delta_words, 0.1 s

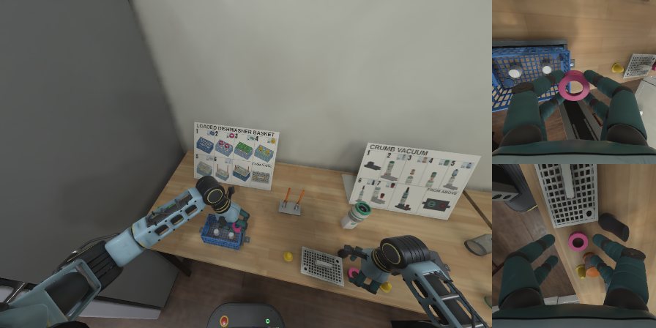R 375 659 125, 0 100 0, 44 0 90, 52, tips 19 -34 131, 19 34 131, -19 34 131, -19 -34 131. L -30 618 265, 34 94 -7, 92 -34 -19, 26, tips 19 21 130, 19 -21 130, -19 -20 130, -19 20 130. Base. Head 0 47. Camera 926, 0 73 68, 100 0 0

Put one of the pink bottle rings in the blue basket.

R right 0 tipaway 0 open 1t500500500i500501500m500501500r500499500 L left 39 down 9 away 5 tipnear 1 tipright 3 close 15t499490497i500517494m500514495r500485495 B500500500 E501500
